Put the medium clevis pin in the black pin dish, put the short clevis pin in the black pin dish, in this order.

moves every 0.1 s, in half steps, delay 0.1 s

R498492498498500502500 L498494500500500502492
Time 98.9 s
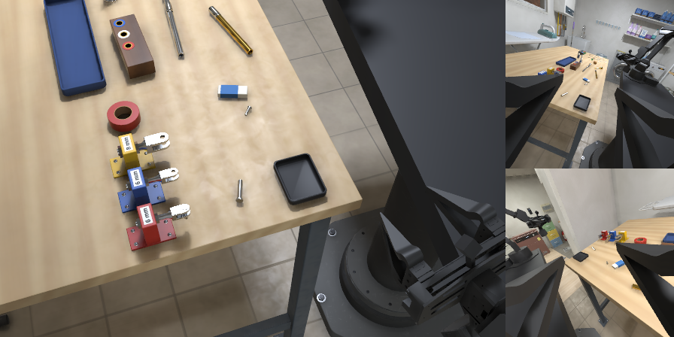C554 R525650469463508408407495537066 L539638334445508583583503555066

L485498504498500500500
L468506512497502496490
L438518524493500491500
L410528536489496488493
L389538544484490486500
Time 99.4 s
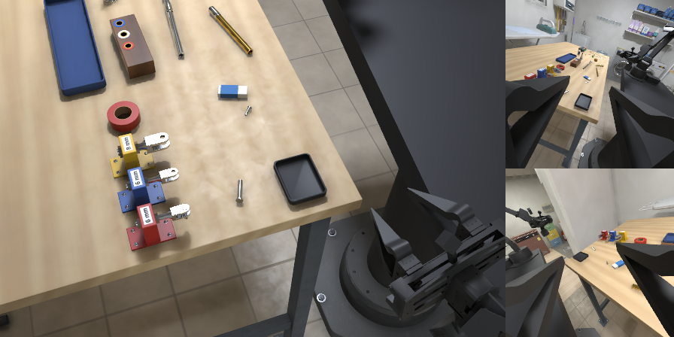C554 R525650469463508408407495537066 L533642338445513583583500555044

L377544546480484485492
L369544543478478485500
L365542542478472485493
L363540542478468485500
L365542544480466485497
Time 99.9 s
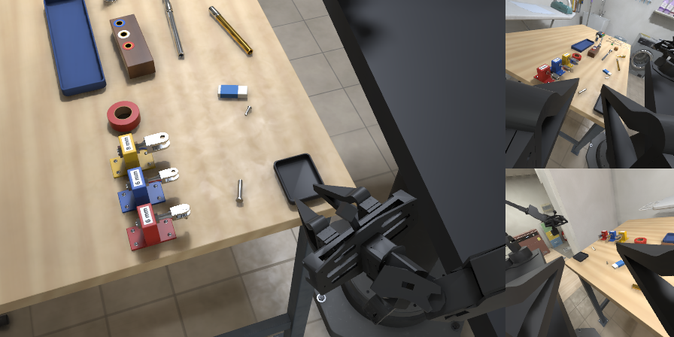C554 R525650469463508408407495537066 L511652346439531573576499565029

L369544547482466487500
L372548549482468487500
L382552551485472488500
L396558553487480488500
L415556547493488493500
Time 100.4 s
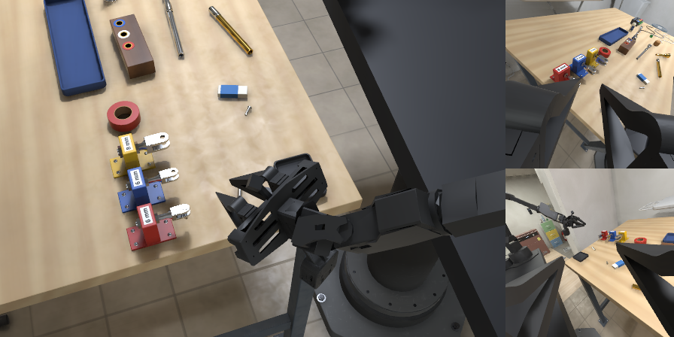C554 R525650469463508408407495537066 L485666356430549552560501580026

L436546540497494496500
L456526528
hold
L483490510
L487484506
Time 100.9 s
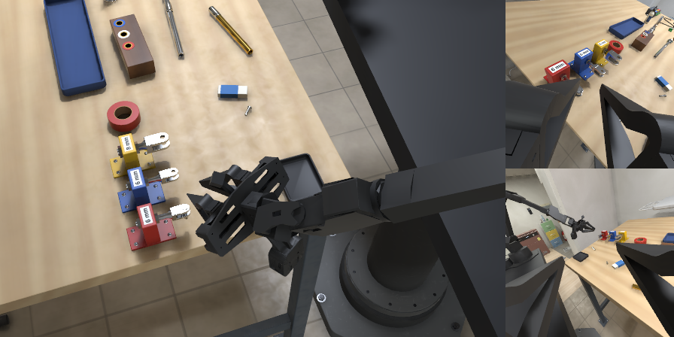C554 R525650469463508408407495537066 L478674361431553549558500582026

hold
hold
L489484505501502504488
L485492506501502506500
L479504507
L473514506503500508500
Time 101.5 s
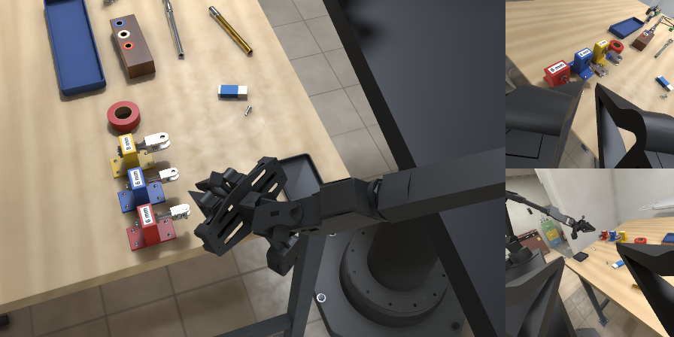C554 R525650469463508408407495537066 L477675362431553549558501581014

L469520506505498509500
L469520504
L471514502505496507500
L476504501
L480496499
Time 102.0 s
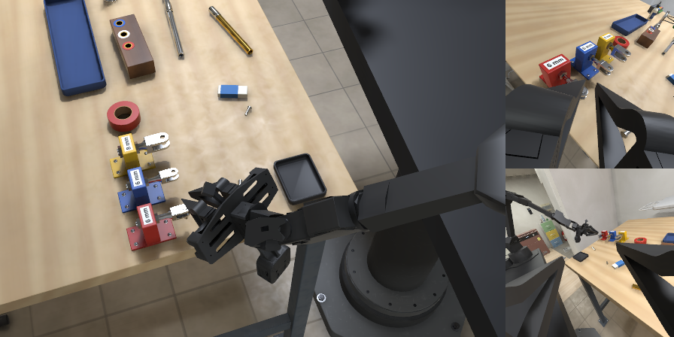C554 R525650469463508408407495537066 L474683362429551549558502582014

L484488500503498506500
L486484500
hold
hold
L488480500503498506500
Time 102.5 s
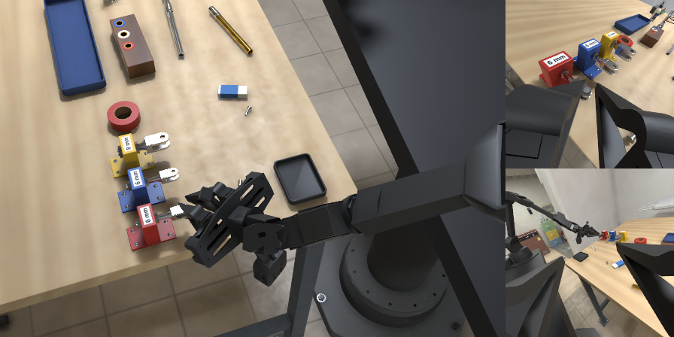C554 R525650469463508408407495537066 L473684362429550549557502582014

L488482498
L488488498503498506500
L490498499
L492504497502498502500
L495504495502498500500
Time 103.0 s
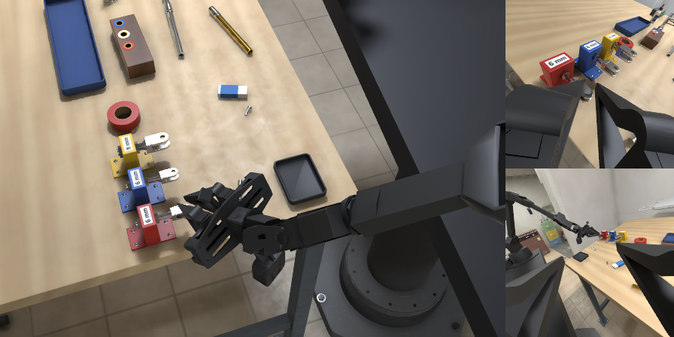C554 R525650469463508408407495537066 L472685362428549549557502582014

L495502495
L495502495502498500497
hold
L495502495500498500497
hold
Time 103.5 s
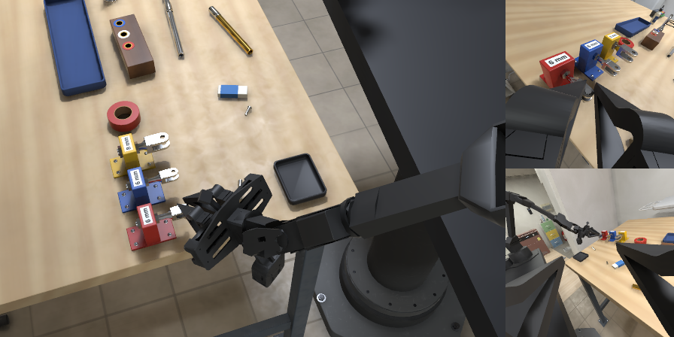C554 R525650469463508408407495537066 L472685362427548549556501583011

L499504496498500500497
hold
hold
hold
L497478496500500502516
L499452494499500504500
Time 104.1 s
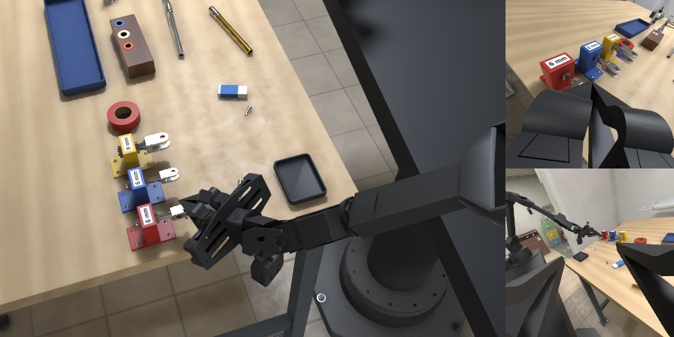C554 R525650469463508408407495537066 L472685362427548549556501583000

L512440484
L524432473
L517450480
L505478495501500504500
L495488505501500504500
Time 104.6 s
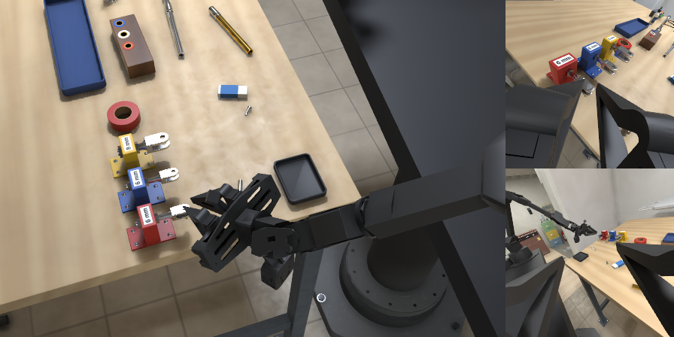C554 R525650469463508408407495537066 L475682359428549548556502583016

hold
hold
hold
hold
L491488507502502502497
L489492509502504502497
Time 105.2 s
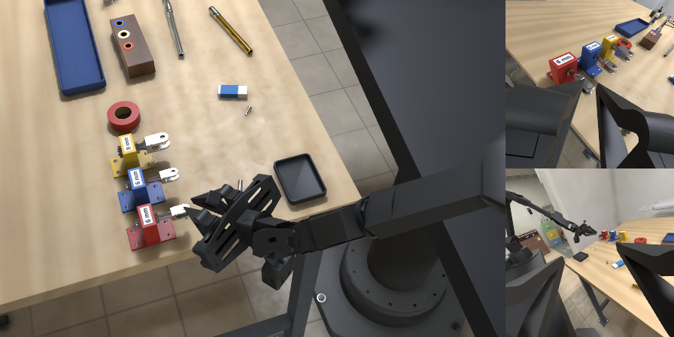C554 R525650469463508408407495537066 L475682359427549548556501583015

L483494508500504502500
L481496507500504502500
L479494507500504502500
L481492506
L481490504
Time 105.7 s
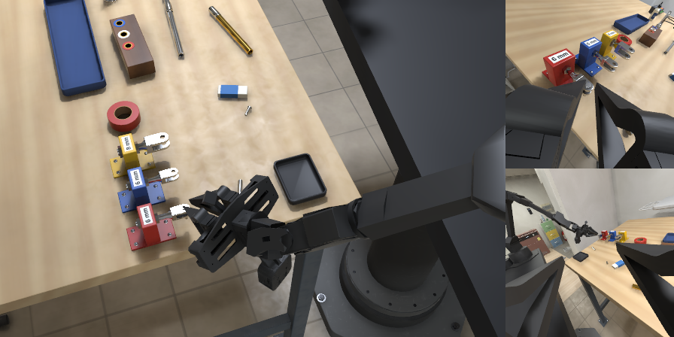C554 R525650469463508408407495537066 L475684361430551550558500582013

L484488502499502504500
L486486502
hold
hold
L488486500503498506500
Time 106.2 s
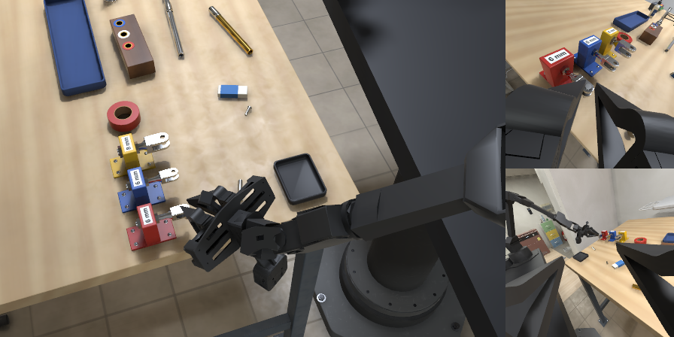C554 R525650469463508408407495537066 L474685361431551551559501580013

L486488500507498511500
L488494500
L492500501505498505500
hold
L496500499502500500497
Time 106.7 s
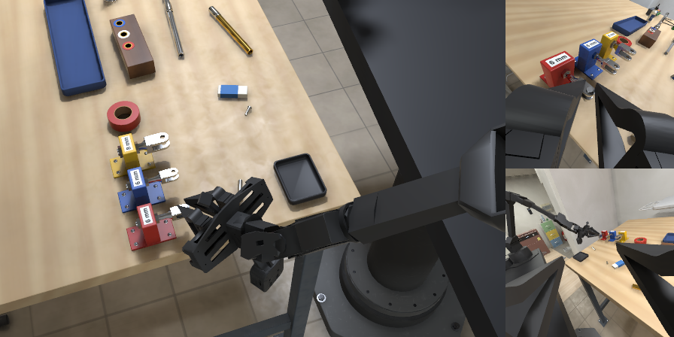C554 R525650469463508408407495537066 L472685361429548551559502581013

hold
L496500497500500500497
hold
hold
hold
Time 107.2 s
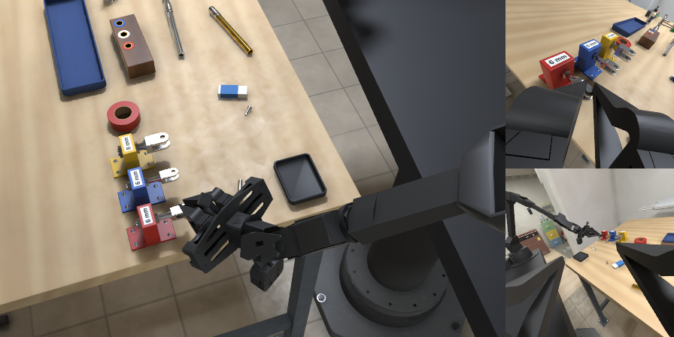C554 R525650469463508408407495537066 L472685361429547552559500581008

L494478501499500504500
L491460505501500506500
L489450505
L489444505503500508500
L489434505
L489424505
L489416505
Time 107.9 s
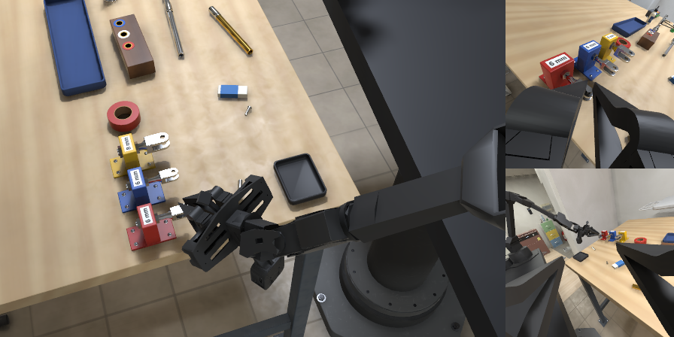C554 R525650469463508408407495537066 L472683362429548552559500581008

L487412504
L488410502500500512500
L493408505500502512500
L517412510498506512500
L548422519499510508500
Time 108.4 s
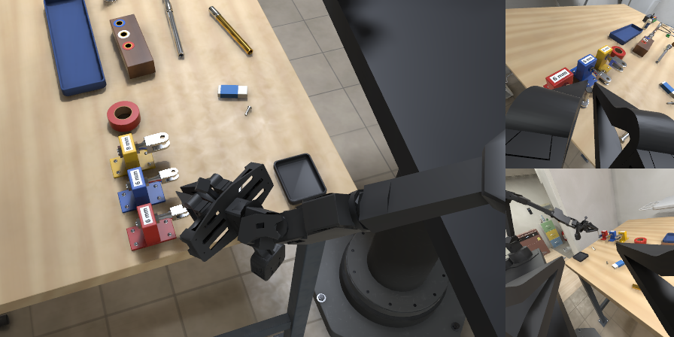C554 R525650469463508408407495537066 L472675362429547552559500581008

L589446530494520501500
L617468542488528496500
L633482548485534494500
L639488547483538494500
L643492546483540494500
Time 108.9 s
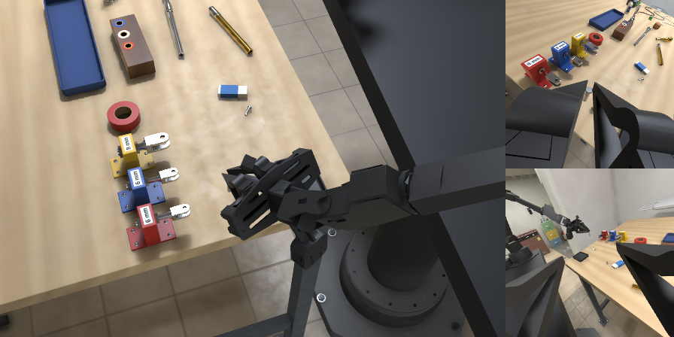C554 R525650469463508408407495537066 L494672368441556559572503569008

L643498544480542495500
L636510543481542493500
L620524538483538492500
L581534525487526490500
L545536514491514491500
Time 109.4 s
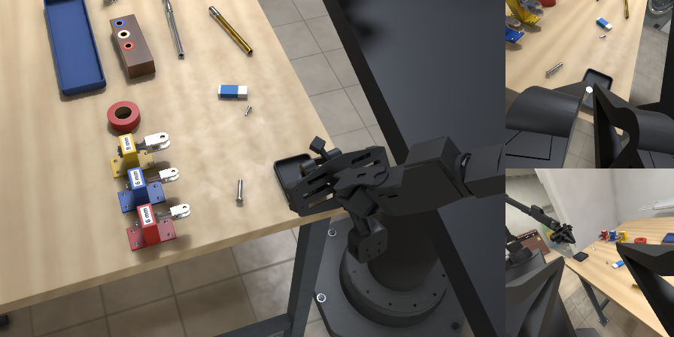C554 R525650469463508408407495537066 L519678375461567563587504550008

L515524506
L506516503499502496500
hold
hold
hold
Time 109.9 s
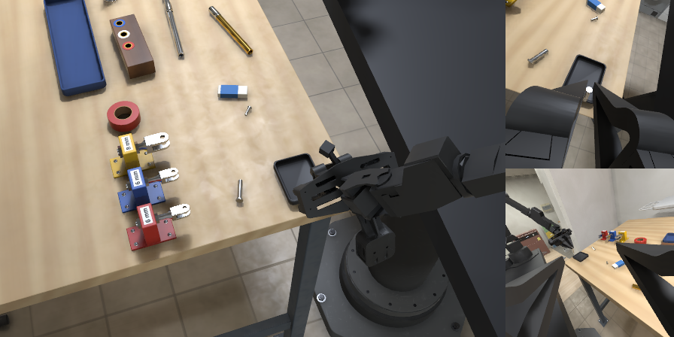C554 R525650469463508408407495537066 L522682376466570562588502547008

L495502522
L489510539500500502500
L483518550
L477520547
L476520541
L475516537
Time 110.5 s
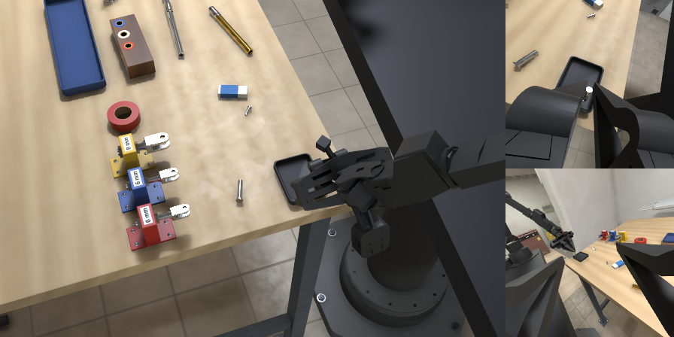C554 R525650469463508408407495537066 L521687382467571562589502546008

L477514537
L479514536
L482518530
L485518524
L488510516
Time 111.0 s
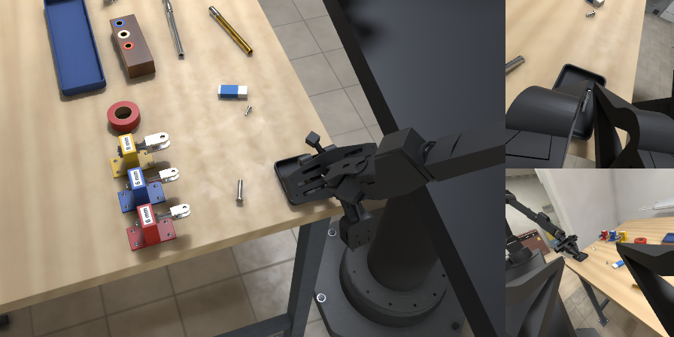C554 R525650469463508408407495537066 L519692387466571562589502546009

hold
hold
L491490509
hold
hold
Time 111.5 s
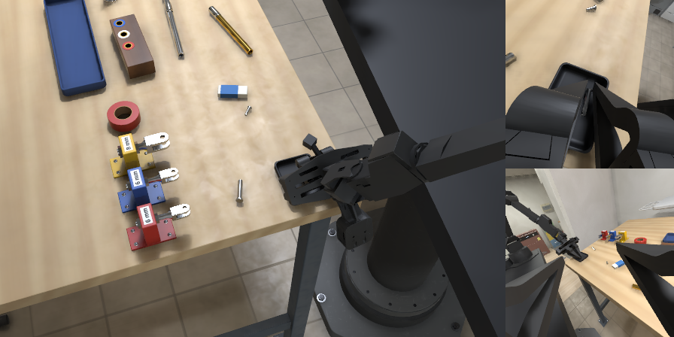C554 R525650469463508408407495537066 L518695388466571562588502547008

L491488509501500504510
hold
L491484509
L491464507505500507500
L489438505509502511500
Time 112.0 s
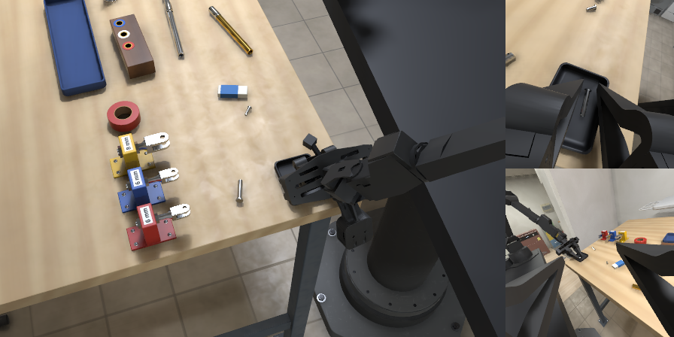C554 R525650469463508408407495537066 L518695388466571561588502547018

L485400506514508514500
L477370509520516515506
L450380524521526511500
L424404542517538508508
L406438554507544505500
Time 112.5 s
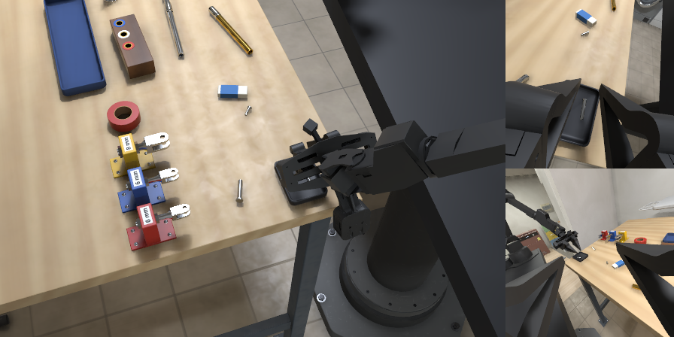C554 R525650469463508408407495537066 L514680391469564571592501539026

L405476558494548501500
L413500561484546502500
L426514567477544503500
L450532570477538505500
L474542575477534503500
